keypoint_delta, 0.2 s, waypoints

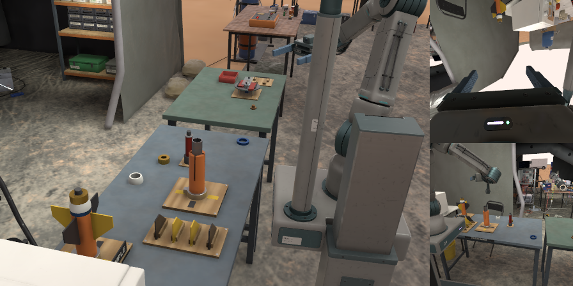R 245 390 1342, -84 14 -52, 52 -4 -85, 110. Base. Camera 1685, 1 47 88, 100 -3 0

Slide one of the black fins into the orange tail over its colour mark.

R449520494520521435554534487
